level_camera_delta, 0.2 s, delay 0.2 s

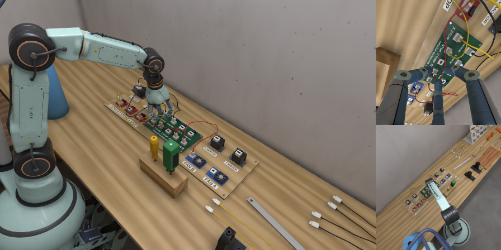R -83 688 786, 10 99 4, 68 -9 73, 27, tips 0 -22 147, 19 11 147, -18 11 147. Base. Camera 1679, 3 69 73, 100 -4 0

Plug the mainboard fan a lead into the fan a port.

R434490574496507501501t500500500i500500500m500500500 B500500500
